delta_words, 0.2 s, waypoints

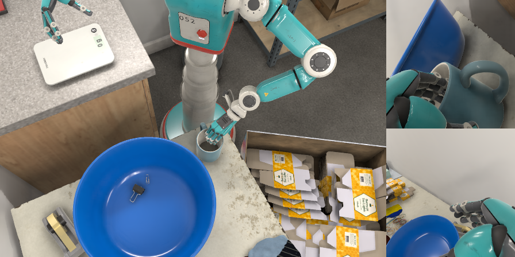R -225 534 461, 67 54 -52, -65 8 -76, 63, tips 10 -8 81, 14 69 82, 3 70 83, -8 70 80, -19 69 68. L 70 982 431, -17 98 -13, 78 22 59, 38, tips 10 -7 82, 14 -55 83, 2 -55 82, -8 -55 80, -18 -56 72. Camera 1796, 1 91 42, 100 -1 0

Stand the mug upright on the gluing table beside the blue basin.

R right 0 tipaway 0 L left 1 up 37 cw 1 open 8t500507500i500493500m500493500r500493500l500496499
